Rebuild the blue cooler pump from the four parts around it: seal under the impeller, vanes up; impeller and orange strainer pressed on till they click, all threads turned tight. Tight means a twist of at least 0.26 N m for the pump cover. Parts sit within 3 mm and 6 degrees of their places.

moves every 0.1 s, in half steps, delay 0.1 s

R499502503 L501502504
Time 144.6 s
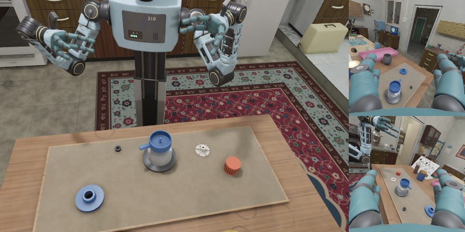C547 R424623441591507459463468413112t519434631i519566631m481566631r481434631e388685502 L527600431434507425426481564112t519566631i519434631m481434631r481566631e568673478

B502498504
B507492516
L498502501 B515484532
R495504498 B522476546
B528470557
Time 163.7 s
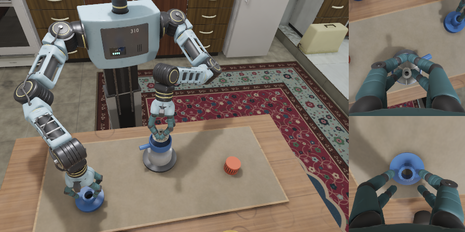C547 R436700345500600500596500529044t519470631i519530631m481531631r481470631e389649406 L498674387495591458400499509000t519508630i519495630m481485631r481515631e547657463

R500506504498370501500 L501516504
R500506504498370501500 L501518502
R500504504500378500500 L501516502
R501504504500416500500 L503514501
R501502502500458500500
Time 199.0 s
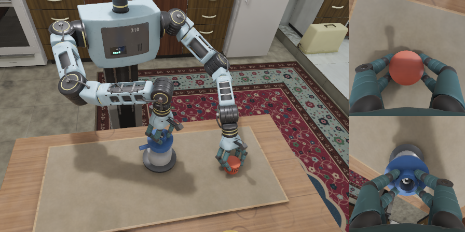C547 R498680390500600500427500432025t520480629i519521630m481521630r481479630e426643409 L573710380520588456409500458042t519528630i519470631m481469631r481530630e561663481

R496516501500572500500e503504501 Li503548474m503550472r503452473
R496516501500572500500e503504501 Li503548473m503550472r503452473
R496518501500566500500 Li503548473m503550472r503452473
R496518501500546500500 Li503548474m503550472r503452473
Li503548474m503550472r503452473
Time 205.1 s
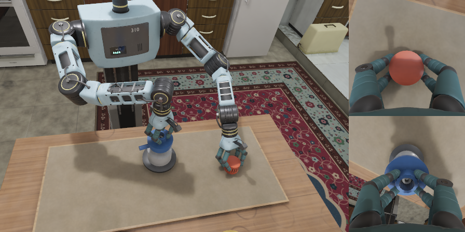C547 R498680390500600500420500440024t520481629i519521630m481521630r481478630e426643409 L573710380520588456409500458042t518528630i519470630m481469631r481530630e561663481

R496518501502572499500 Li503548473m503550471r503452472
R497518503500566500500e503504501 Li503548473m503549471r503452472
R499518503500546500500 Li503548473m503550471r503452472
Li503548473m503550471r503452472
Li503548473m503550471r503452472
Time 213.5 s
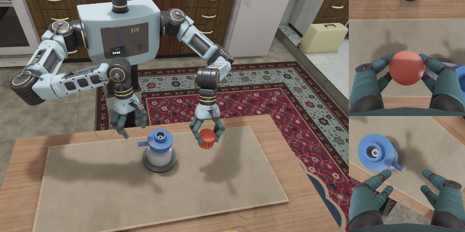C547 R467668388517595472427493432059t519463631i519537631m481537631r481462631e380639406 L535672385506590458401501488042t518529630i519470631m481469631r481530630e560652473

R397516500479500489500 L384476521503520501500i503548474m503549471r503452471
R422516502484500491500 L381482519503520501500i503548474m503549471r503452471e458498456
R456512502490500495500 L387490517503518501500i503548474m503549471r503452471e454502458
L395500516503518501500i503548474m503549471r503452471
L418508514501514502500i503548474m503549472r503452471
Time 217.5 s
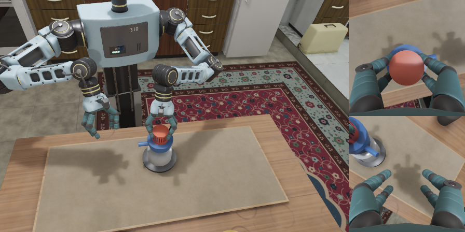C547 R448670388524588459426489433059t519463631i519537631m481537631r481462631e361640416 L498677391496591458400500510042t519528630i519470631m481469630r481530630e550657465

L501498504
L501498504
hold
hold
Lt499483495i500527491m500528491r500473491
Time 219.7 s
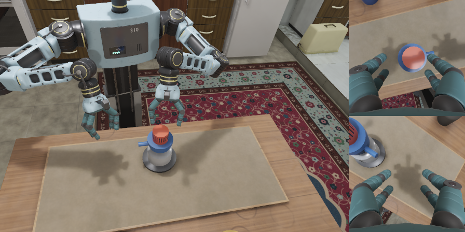C547 R448671387524588459426489433059t519463631i519537631m481537631r481462631e361639416 L508661399500589455400504508078t519547631i519453631m481453631r481547631e558648468

L568498562496496495500
L553508548497498497500
L533510530499498496500
L516508515
hold
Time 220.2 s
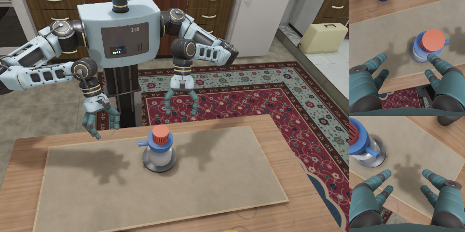C547 R449670388524588459426489433059t519463631i519537631m481537631r481462631e361639416 L517661407503588452400507506078t519547631i519453631m481453631r481547631e567647479

hold
hold
hold
hold
hold
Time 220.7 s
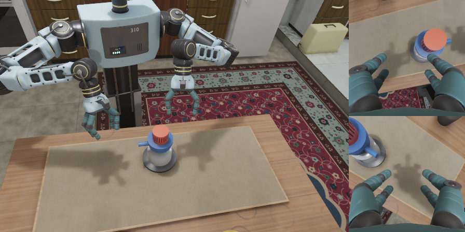C547 R449670387524588459426489433059t519463631i519537631m481537631r481462631e361639416 L517661407503588453400507506078t519547631i519453631m481453631r481547631e567647479

hold
hold
hold
hold
hold
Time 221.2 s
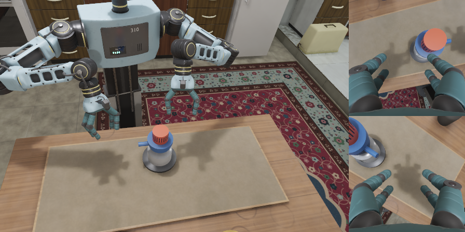C547 R449670387524588459426489433059t519463631i519537631m481537631r481462631e361639416 L517662407503588453400507506078t519547631i519453631m481453631r481547631e567647479

done
